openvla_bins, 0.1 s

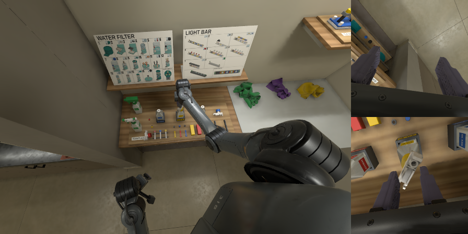R 41 -93 929, 0 43 90, -100 3 -1, 36. L -173 348 652, 0 43 90, -64 69 -33, 94. Base. Head -50 65. Camera 1886, 0 -43 -90

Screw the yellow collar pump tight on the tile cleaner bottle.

128 128 128 126 110 89 97 128 128 128 128 128 128 255 128 128 128 128 128
